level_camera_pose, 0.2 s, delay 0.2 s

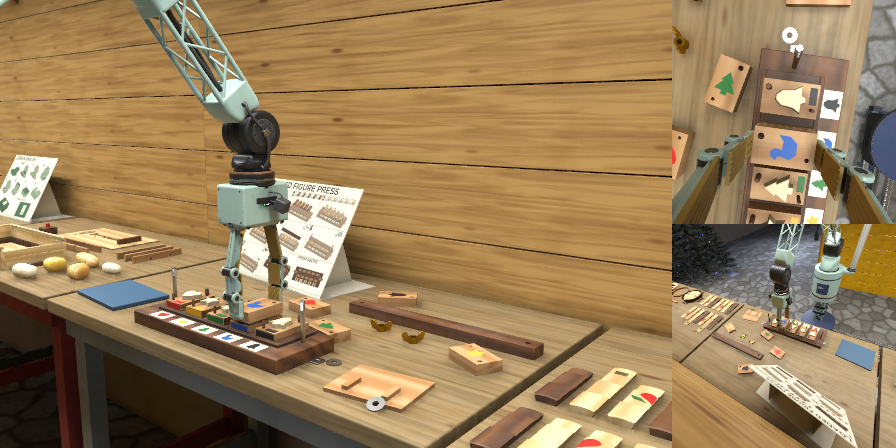R -164 380 1273, 0 100 0, -66 0 -75, 91. Base. Camera 1306, 0 17 98, 100 1 0
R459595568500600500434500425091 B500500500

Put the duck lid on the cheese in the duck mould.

R459596568500600500434500425083
